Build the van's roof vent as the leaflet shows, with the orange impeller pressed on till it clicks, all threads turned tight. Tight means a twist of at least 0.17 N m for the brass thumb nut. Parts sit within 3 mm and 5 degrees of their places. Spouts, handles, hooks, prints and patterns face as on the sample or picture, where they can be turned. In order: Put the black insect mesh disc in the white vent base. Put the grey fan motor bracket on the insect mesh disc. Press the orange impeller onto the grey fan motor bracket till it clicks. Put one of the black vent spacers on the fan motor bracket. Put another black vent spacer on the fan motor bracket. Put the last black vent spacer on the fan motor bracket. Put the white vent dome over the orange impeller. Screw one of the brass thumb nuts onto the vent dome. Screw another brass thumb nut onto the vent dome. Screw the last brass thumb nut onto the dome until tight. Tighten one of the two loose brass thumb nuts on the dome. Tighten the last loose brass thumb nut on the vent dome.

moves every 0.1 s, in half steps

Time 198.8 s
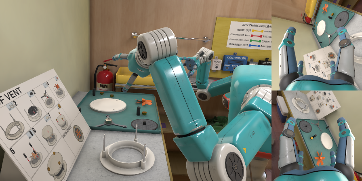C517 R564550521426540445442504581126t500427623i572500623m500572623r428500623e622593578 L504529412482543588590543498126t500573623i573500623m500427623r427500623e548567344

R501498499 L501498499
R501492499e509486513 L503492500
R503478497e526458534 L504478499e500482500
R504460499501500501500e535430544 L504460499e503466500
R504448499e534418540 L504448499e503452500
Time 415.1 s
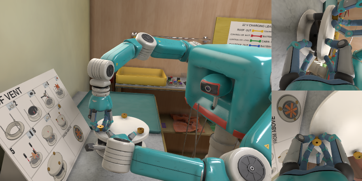C517 R473585422499600499589501455017t500485623i516500622m500516622r484500622e511517482 L495593404499543590429436530048t500536622i526500621m500475621r460500623e568573352

hold
R500498500500500500500t500513493i483500491m500483491r516500491
R500498500500498500500t500504498i494500497m500494497r506500497
R500498497500502500500t500499500i501500500m500501500r499500500 Lt500494500i502500501m500498501r509499499
R500498497500506500500t500498500i502500500m500502500r498500500 Lt500495500i503500501m500497501r508499499
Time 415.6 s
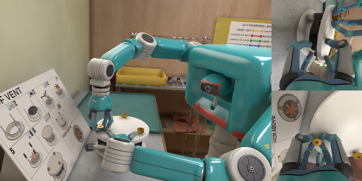C517 R473585422498600499590501455021t500483623i517500623m500518623r483500622e511517482 L495593404499543590429436530049t500536623i526500622m500474621r460500623e567573352

R500494500t500497500i503500500m500503500r497500500 Lt500496500i504500501m500497501r507499500
R501488499t500496500i504500500m500503500r496500500 Lm500496501r506499500
R504474499t500493500i507500500m500507500r493500500 Lt500497500i503500501r505499500
R506460500500494500500m500505500r495500500 Lt500496499i502500500
R514454501500474500500 Lt500495499i499500500m500501500r508499499
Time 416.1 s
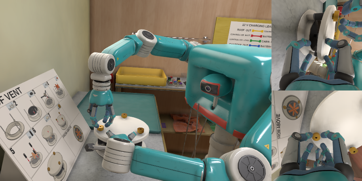C517 R474580421498600499590501456033t500477623i523500623m500524623r477500622e511514483 L495593404499543590429436530053t500537623i529500623m500471622r460500623e568573352

R521460499500452500500 Lt500494499i497500499m500503499r509499499
R524472500500428500500t500499500r499500500 Lt500493498i495500498m500505498r511499498
R524484500500410500500 Lt500493499m500504499
R523488498500400500500r499500500 Li498500499
R523490498500396500500
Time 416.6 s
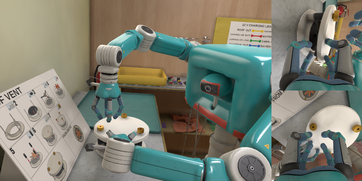C517 R480574421499600499595501531036t500475623i525500623m500525623r475500622e510509486 L495593404499543590429436530048t500536623i525500621m500475621r460500623e567573352

R523494498500396500500 Lm500499500
R521494499499396501500 Lt500494499i502500501m500498500r508499499
R523494498499398501500 Lt500496499i503500501m500496501r507499499
R523496498500396500500 Li504500501r506499499
R521496499501396501500 Li502500500r507499499
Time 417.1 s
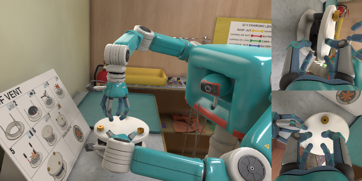C517 R486573420499600499529501596036t500475623i525500623m500525623r475500622e509509489 L495593404499543590429436530051t500537623i528500622m500472622r460500623e568573352

R521496499500396500500 Lt500493499i498500499m500503499r511499498
R523496498500396500500
R523498498500398500500
R523498498500398500500
R523498498500396500500 Lr511499499
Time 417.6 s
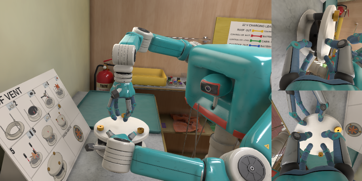C517 R492573420499600499439500579036t500475623i525500623m500525623r475500622e508511490 L495593404499543590429436530048t500536623i526500621m500475621r460500623e568573352

R523498498500396500500e500498503 Lr511499499
R523500498500396503500e498502504 Lr511499499
R523500498500396503500e499502501
R524502500500396500500e497508503
R523500498500396500500
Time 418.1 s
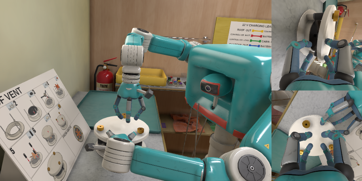C517 R498573419499600499400499505036t500475623i525500623m500525623r475500622e507512491 L495593404499543590429436530048t500536623i526500621m500475621r460500623e567573352

R521502499500398500500
R523502498500396500500
R523504498501396501500
R523504498501398501500
R526506498500406500500
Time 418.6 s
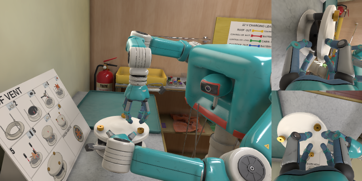C517 R505574419499600499445499417036t500475623i525500623m500525623r475500622e507514491 L495593404499543590429436530048t500536623i526500621m500475621r460500623e567573352

R528510498500424500500
R526510498500446500500
R517506498500470500500
hold
hold
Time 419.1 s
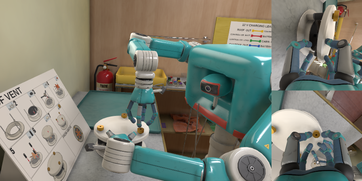C517 R509577419499600499476499403036t500475623i525500623m500525623r475500622e507516491 L495593404499543590429436530048t500536623i526500621m500475621r460500623e567573352

hold
R499502501500494500500
R499508501500486500500
R501514501500478500500
R501520501500472500500
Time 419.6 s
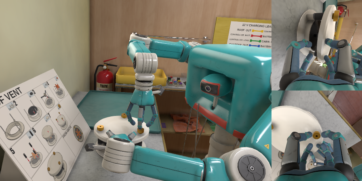C517 R509578419499600499485499401036t500475623i525500623m500525623r475500622e506518491 L495593404499543590429436530048t500536623i526500621m500475621r460500623e567573352

R501524501500474500500
R501524501500480500500
R500520500
R500516500
R500508500500500500500
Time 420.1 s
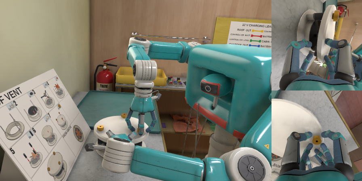C517 R510585419499600499500499400036t500475623i525500623m500525623r475500622e506521491 L495593404499543590429436530048t500536623i526500621m500475621r460500623e567573352

hold
R500498500
hold
Rt500504500i497500500m500497500r503500500
R500498500500504500500t500505500i496500500m500496500
R500498500500510500500t500505500
R500498500500522500500t500505500i496500500m500496500r504500500
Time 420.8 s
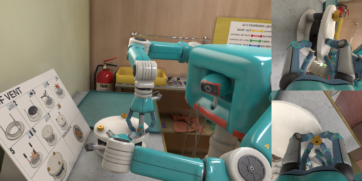C517 R510585419499600499494499400028t500480623i522500623m500521623r478500622e506521491 L495593404499543590429436530048t500536623i526500621m500475621r460500623e567573352

R499498499501538499500t500505500i496500500m500496500
R499498499500568497500t500505500i496500500m500496500r503500500
R500500500500596497500t500499500i496500501m500496501r504500501
R501500501500608500500t500499499i496500500m500496500
R500500500500612500500i501500500m500495500r504500500e502488496
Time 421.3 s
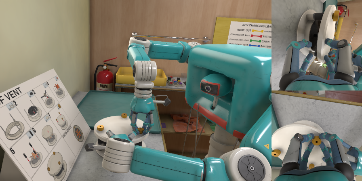C517 R510585419499600499427499431022t500481623i518500624m500517624r482500624e506521491 L495593404499543590429436530048t500536623i526500621m500475621r460500623e567573352

R499500499501614499500m500500499r506500500
R500500500501614499500t500504498i493500497m500494497r506500497
R500500500501614499500t500511496i483500493m500486493r514500493
R500498500500614500500t500514494i479500490m500481490r518500489
R500498500500612500500t500511495i482500491m500483491r517500491
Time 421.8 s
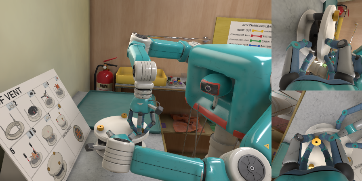C517 R509585419499600500404499528018t500483623i516500623m500515622r484500623e507518490 L495593404499543590429436530048t500536623i526500621m500475621r460500623e567573352

R500498500500612500500
R500498500500614497500r517500491
R500498500500614497500e503486497
R500500500500614500500
R501500499501612501500
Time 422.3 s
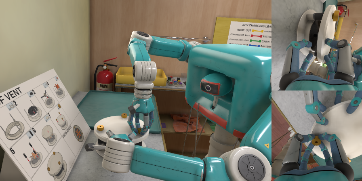C517 R509585419499600499476501597018t500483622i516500623m500515622r484500623e507515490 L495593404499543590429436530048t500536623i526500621m500475621r461500623e567573352

R499500499501612499500t500511495
R499500499501614499500
R499500499500614500500t500512494i481500490m500481490r519500489 Lt500494499m500499500r510500498
R499500499500614500500t500514492i479500488m499479488r521500487
R499500499501614499500t500515491i477500486m499477486r523500485e507482493 Li500500501
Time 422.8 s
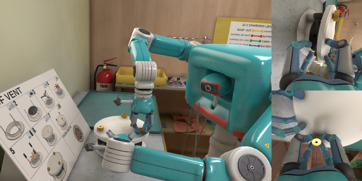C517 R510585419499600499572501570018t500484622i516500623m500515622r484500623e508512489 L495593404499543590429436530049t500536623i526500621m500474621r461500623e567573352

R499500499501614499500r523500486 Lt500493499m500501500
R499500499500614500500t500515492m499477487 Li499500500m500501500
R499500501500614500500
R499500501501614499500
R499502501501614499500 Lt500494499i501500500m500499500
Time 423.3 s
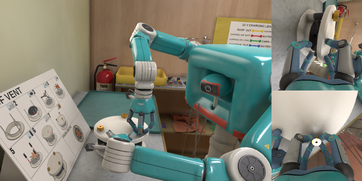C517 R510585419500600499596500473017t500484622i516500622m500515623r484500622e510507487 L495593404499543590429436530048t500536623i525500621m500475621r460500623e567573352

R499502501501612499500 Li502500501m500498501r509500499
R499502501501614499500 Lt500495500r508500499
R499502501501614499500
R499502501503606500500
R499502501501568499500 Li501500500m500499500
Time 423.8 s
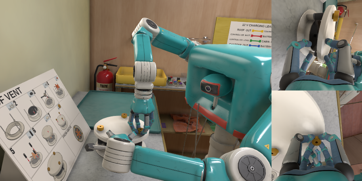C517 R509585419500600499531500405017t500484622i516500623m500515623r485500622e513502485 L495593404499543590429436529050t500536623i527500622m500473622r460500623e568573352

R500502503500526500500 Lt500496499i502500500m500498500r507500499
Ri477501486m499478487 Li503500501m500497501r505500500
Ri477501486m499478487r523501486 Li502500500
Rt500511494i482501490m499483490r518501490 Lt500493499i497500499m500503499r511500499
R499502501501492499500t500504498i493500497m500494497r506500497
R499500501500484500500t500499500i501500500m500501500r499500500
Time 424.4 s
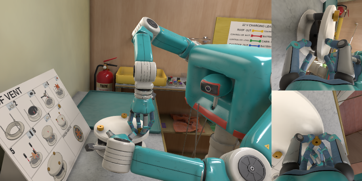C517 R509585419500600499528499404018t500483622i516500623m500515623r484500623e513502485 L495593404499543590429436529050t500536623i527500622m500473622r460500623e568573352

R499500501500466500500t500498500i502500500m500502500r498500500
R499500501500448500500t500497500i503500500m500503500r497500500 Lr511500498
R500498500500422500500t500496500i503500500m500503500r497500500
R500496500499402501500t500497500m500503500r497500500
R500498500499392501500i503500500m500504500r497500500 Lt500494499i501500500m500499500r509500498
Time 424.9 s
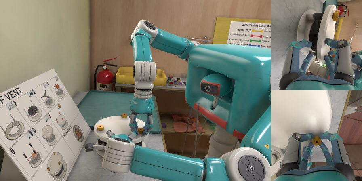C517 R509585419500600499568500427026t500479622i520500623m500519623r481500623e511505486 L495593404499543590429436530048t500536623i526500621m500475621r460500623e567573352

R500498500499390501500r497500500 Lm500498501r508500499
R500498500500388500500t500499501i502500500 Lt500495500i502500501
R500498500500388500500 Lt500494499i501500500m500499500r509500499
R500498500499390501500t500499501i501500500 Li499500500m500501500r510500499
R499498499499390501500m500501500 Li499500500m500501500r509500499
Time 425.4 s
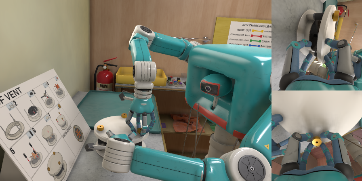C517 R509585419499600499596501529031t500478623i522500623m500522623r478500623e509510488 L495593404499543590429436530050t500536623i527500622m500473622r460500623e568573352

R500498500500390500500
R500498500500388500500
R500498500499390501500 Lt500495499i502500500m500499500r508500499
R500498500499390501500 Lm500498500r507500499
R500498500499390501500 Lt500496500i503500501m500497501
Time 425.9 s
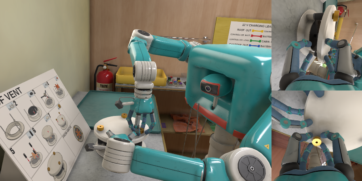C517 R509585419499600499535501594032t500477623i523500623m500523623r477500623e508514489 L495593404499543590429436530050t500536623i527500622m500474622r460500623e568573352

R500500500500390500500 Lt500494499i499500500m500500499r509500499
R500498500500388500500 Lt500493499i497500499m500503499r511500498
R499498499499388501500e499506501
R500498500499390501500
R500498500500390500500
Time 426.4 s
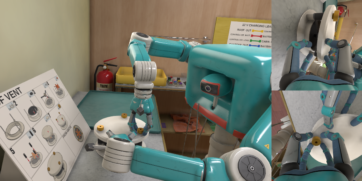C517 R509585419499600499431500572032t500477623i523500623m500523623r477500623e507516490 L495593404499543590429436530048t500536623i525500621m500475621r460500623e568573352

R500498500500390500500
R500498500499388501500
R500498500499388501500 Lt500494499i501500500m500499500r509500499
R500498500500390500500 Li502500501m500498501
R499498499500390500500 Lt500495499r508500499
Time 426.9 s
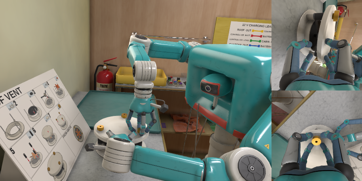C517 R509585419500600499402499480032t500477623i523500623m500523623r477500623e506519490 L495593404499543590429436530049t500536623i526500621m500474621r460500623e568573352

R500500500499390501500
R500498500499388501500 Lr509500499
R500498500500390500500 Lt500494499
R500498500501390501500 Li499500499m500501499r510500498
R500500500499396501500
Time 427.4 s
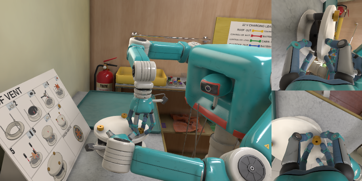C517 R509585419500600500466499406032t500477623i523500623m500523623r477500623e506521491 L495593404499543590429436530050t500536623i527500622m500474622r460500623e568573352

R500498500499434501500 Lr510500499
R500498500500476500500 Lt500493499i499500500m500501500r511500499
hold
hold
R500498500500504500500t500504500i496500500m500496500r503500500
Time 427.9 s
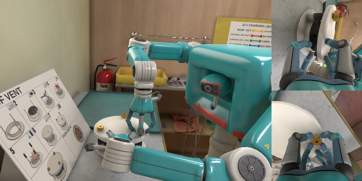C517 R509585419500600499494499400032t500477623i523500623m500523623r477500623e506522491 L495593404499543590429436530048t500536623i525500621m500475621r460500623e568573352

R500498500500510500500t500505500r504500500
R500498500500522500500t500505500i496500500m500496500r504500500 Lt500494499i501500500m500499500r509500498
R500496500500538500500t500505500i495500500m500495500r504500500 Lt500495500i502500501m500497501r508500499
R500496500500568500500t500502500i495500500r504500500 Li503500501r507500499
R500498500501596499500t500500499i495500500m500495500r504500500 Lr508500499
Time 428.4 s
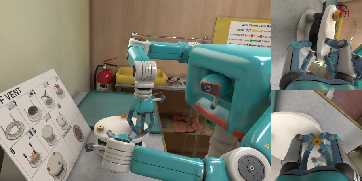C517 R509585419499600499464499407021t500483624i518500624m500518623r482500623e506521491 L495593404499543590429436530050t500537623i527500622m500473622r460500623e568573352

R500498500501608499500i500500499m500495500r505500500e503486494 Lt500495499i501500500
R499500499501612499500t500505498i495500497m500496498r504500498 Li501500500r507500499
R500500500500612500500t500512495i485500492m500487493r513500493
R500500500500612500500t500515493i481500490m500484490r517500490 Li499500500m500501500r508500499
R500498500500612500500t500513494i482500491 Lt500493499i497500499m500503499r511500499
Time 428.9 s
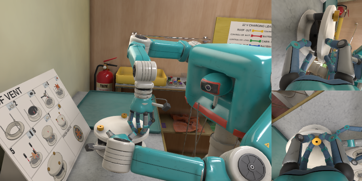C517 R510585419499600499404499471018t500484623i516500623m500515623r484500623e507519490 L495593404499543590429436530051t500537623i528500622m500472622r460500623e568573352

R500498500500614500500
R499498499500614500500i483500492
R499498499501612499500
R500498500501612499500 Lt500494499i501500500m500499500r509500499
R500498500500612500500t500514493i481500490m500482490r519500489e504484499 Lt500495499i502500501m500497501r508500499
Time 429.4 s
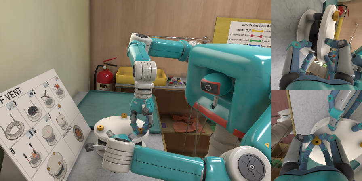C517 R510585419500600500434500575018t500484623i516500623m500515622r484500623e507517490 L495593404499543590429436530048t500536623i525500621m500475621r460500623e568573352

R500500500500612500500t500515492i479500488m500480488r521500487 Lt500496499i503500501m500496501r507500499
R499500499500612500500t500512494i484500491m500484491r516500491 Li503500501
R499498499501614499500 Lt500494499i499500500m500501500r509500499
R499498499501614499500t500513494i483500491m500483491r518500490 Lt500493499i497500499m500503499r511500499
R500500500500612500500t500514492i481500489m500481489r520500488
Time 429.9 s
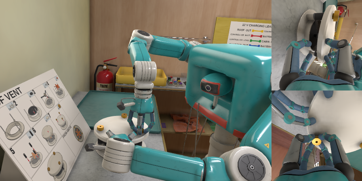C517 R510585419500600500530500595017t500484623i515500623m500515622r484500622e508514489 L495593404499543590429436530050t500536623i527500622m500473622r460500623e567573352

R500500500500612500500t500516492i478500488m500478488r522500487
R500500500501612499500t500516491i477500487m500478486r523500486
R500500500501612499500t500511494i484499492m500484491r516500491e507482493
R500500500501612499500
R500500500501614499500t500512494i483499491m500483491r518500490
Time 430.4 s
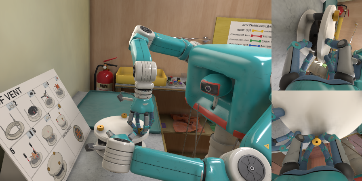C517 R510585419499600499597501523017t500484623i516500623m500515622r484500622e509509488 L495593404499543590429436530049t500536623i525500621m500475621r460500623e567573352

R500500500501614499500m500484491r517499491 Li501500500r510500498
R500500500500612500500m500483491r518499490 Lt500494499m500499500
R500500500500612500500i484499492m500484492r517499491 Li502500501r509500499
R500500500501612499500i483499491m500483491r518499490
R500502500501612499500i484499492m500484492r517499491 Lt500493499i499500500m500501500r511500499
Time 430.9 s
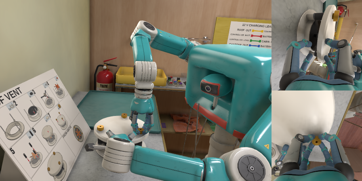C517 R510585419499600499570500428017t500484623i516500623m500515622r484500622e511505486 L495593404499543590429436530049t500536623i527500622m500474621r460500623e567573352

R500502500501606499500i483499491m500483491r518499490
R500502500501568499500t500514493i480499489m500481489r520499488
Rt500516492i478499488m500479487r522499487
Rt500517491i477499487m500478486r523499486 Lt500494499i501500500m500499500r509500498
Rr523499486 Lt500495500i502500501m500498501r508500499
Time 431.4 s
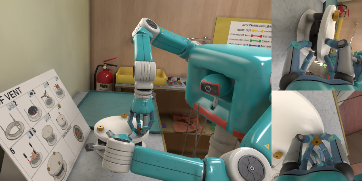C517 R509585419500600500526500403017t500484623i515500623m500515622r485500622e513502485 L495593404499543590429436530049t500536623i526500621m500474621r460500623e567573352

Rt500512494i482499491m500483491r518499490 Lt500496500i504500501m500496501r507500499
R501500501500494500500t500504498i494500497m500494497r506500497 Li503500501m500497501
R500500500500484500500t500499500i501500500m500501500r499500500
R500502500500466500500t500498500i502500500m500502500r498500500 Lt500494499i499500500m500501500r508500499
R500502500499448501500t500497500i503500500m500503500r497500500 Lt500493499i497500499m500503499r511500499
R500500500499422501500t500496500i504500500m500504500r496500500 Li496500499
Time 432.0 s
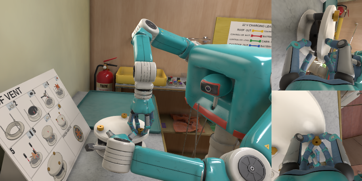C517 R510585419499600500547500412022t500482623i518500623m500518623r482500623e512503485 L495593404499543590429436529051t500537623i528500622m500473622r460500623e568573352

R499498501500400500500t500494500i505500500m500505500r495500500 Li498500499
R499498501499390499500t500494500 Lt500494499i501500500m500499500r509500499
R497498500497390500500t500494500 Lt500495499i503500500m500497500r507500499
R499500499499390501500t500496501 Lt500496499i504500501m500496501r506500499
R499500499499390501500t500496501
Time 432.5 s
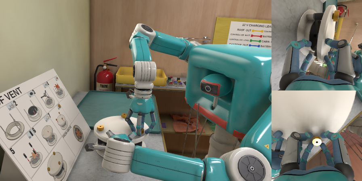C517 R509585419499600499599501488033t500476622i523500623m500522623r477500623e510508487 L495593404499543590429436530051t500537623i528500622m500472622r460500623e568573352

R500500500500390500500t500498501 Lt500493499i498500500m500502500r510500499
R500498500500390500500t500498501 Li496500499m500504499r511500499
R500498500499388501500t500502501m500501501r500500501
R500498500499388501500t500503500
R500498500500390500500
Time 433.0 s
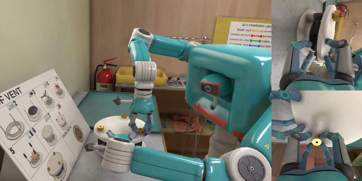C517 R509585419499600499562501579034t500476624i522500623m500523623r477500623e508513489 L495593404499543590429436530049t500536623i525500621m500474621r460500623e567573352

R500498500500390500500
R500498500499390501500
R500500500499390501500 Lt500495500i502500501m500498501r508500499
R499498499500390500500 Li503500501m500497501r507500499
R500498500500388500500e499508501 Lt500496499i504500501m500496501r506500499
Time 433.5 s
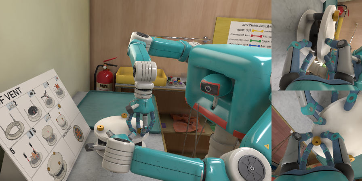C517 R509585419499600500466500594033t500477623i523500623m500523623r477500624e507516489 L495593404499543590429436530050t500537623i526500622m500473622r460500623e567573352

R500500500500388500500 Lt500497500i504500501m500496501r505500500
R500500500499390501500 Li504500501r504500500
R499500499499390501500 Lt500494499i499500499m500502499r508500499
R499498501500390500500m500501500 Lt500492498i495500498m500505498r511500498
R500498500500390500500
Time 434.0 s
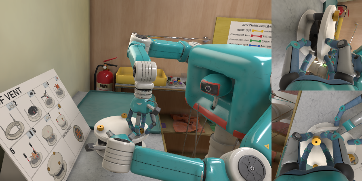C517 R509585419499600500402499521032t500477623i523500623m500522623r477500624e507519490 L495593404499543590429436530051t500537623i528500622m500472622r460500623e568573352

R500498500500390500500
R500498500500388500500 Li499500500m500501500
R500498500500390500500
R500500500499390501500
R499500499499388501500
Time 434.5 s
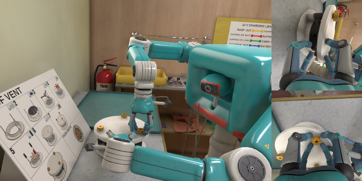C517 R510585419499600499431499428033t500477623i523500623m500523623r478500623e506521491 L495593404499543590429436530048t500536623i525500621m500475621r460500623e567573352

R499498499500388500500r499500500 Lt500493499
R500498500500398500500 Lm500499500r510500499
R500498500500434500500 Lt500494499i501500501r509500499
Lm500498501
R500498500500496500500
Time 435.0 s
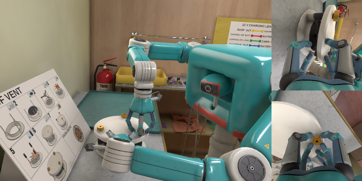C517 R509585419500600500494500400033t500477623i523500623m500523623r477500623e506522491 L495593404499543590429436530049t500536623i526500622m500474621r460500623e567573352

hold
Rt500504500i497500500m500496500r505500500 Li501500500
R500500500500504500500t500505500i496500500m500495500
R500500500500510500500t500505500i496500500m500495500r506500500 Lt500495499r508500499
R500498500500522500500t500505500i496500500m500495500r506500500
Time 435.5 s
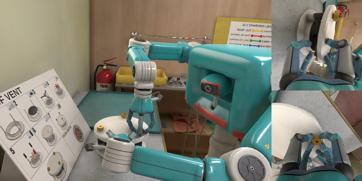C517 R509586419500600499489499401024t500481623i519500623m500519623r482500623e506522491 L495593404499543590429436530050t500537623i527500622m500473622r460500623e567573352

R500498500500538500500t500503500i496500500m500495500r506500500 Lt500494499r509500499
R500498500500568500500t500500499i495500500m500495500r506500500 Lt500493499i498500499m500502499r511500498
R501498499500596500500t500502499i499500499m500498499r502500499e501490499
R501498499501610499500t500509496i490500495m500490495r511500494
R500500500500612497500t500515493i482500490m500483490r519500488
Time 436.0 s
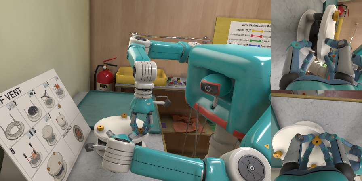C517 R509585419499600500423500436019t500483623i517500623m500516623r485500624e506521490 L495593404499543590429436530049t500536623i526500621m500475621r460500623e567573352

R500498500499612499500t500513494i483500491r519500489 Lr511500499
R501498499500612500500t500513493i483500491m500483490r519500489
R500498497501612499500t500512494i484500492m500484492r518500490
R500498497501612499500t500513494i483500491m500483491r519500489e503486497
R500498497500614500500t500514493i481500490m500481489r522500487
